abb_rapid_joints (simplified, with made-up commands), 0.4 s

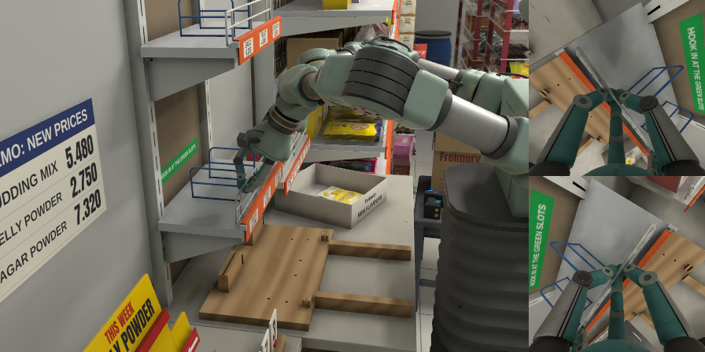R joints 105 25 -93 95 -135 98 42, 623 -96 1063, 51 0 -86, -86 0 -51, 0, tips 0 -6 147, 6 3 148, -5 3 148. L joints 121 22 -118 95 -114 73 53, 625 105 1063, 51 0 -86, 86 0 51, 0, tips 0 5 147, 7 -4 146, -5 -5 148. Torso joints 343. Base. Camera 325 1193 1517, 22 -91 -36, -97 -22 -3
T_ROB_R: MoveAbsJ [104.7,25.3,-93.1,94.9,-135.4,97.8,41.5], v10, fine, tool0;
T_ROB_R: g_MoveTo 0.0;
T_ROB_R: Set_thumb [0.0,-6.4,146.8];
T_ROB_R: Set_index [6.0,2.9,147.7];
T_ROB_R: Set_middle [-5.1,3.0,147.9];
T_ROB_L: MoveAbsJ [120.6,22.4,-118.0,95.3,-113.6,73.0,53.3], v10, fine, tool0;
T_ROB_L: g_MoveTo 0.0;
T_ROB_L: Set_thumb [0.0,4.5,147.2];
T_ROB_L: Set_index [6.6,-4.5,146.5];
T_ROB_L: Set_middle [-5.2,-4.5,147.6];
Set_torso [342.9];
Set_base [0.0,0.0,0.0];

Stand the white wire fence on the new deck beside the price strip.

T_ROB_R: MoveAbsJ [104.6,23.7,-93.2,90.1,-130.6,99.6,36.7], v50, fine, tool0;
T_ROB_R: g_MoveTo 5.1;
T_ROB_R: Set_thumb [0.0,5.3,140.9];
T_ROB_R: Set_index [-10.6,-6.5,136.9];
T_ROB_R: Set_middle [11.8,-6.9,136.1];
T_ROB_L: MoveAbsJ [119.5,21.3,-117.4,90.5,-107.1,75.7,45.8], v50, fine, tool0;
T_ROB_L: g_MoveTo 3.3;
T_ROB_L: Set_thumb [0.0,-8.6,139.5];
T_ROB_L: Set_index [-7.5,4.3,137.0];
T_ROB_L: Set_middle [10.0,6.4,136.7];
Set_base [0.0,0.2,0.0];
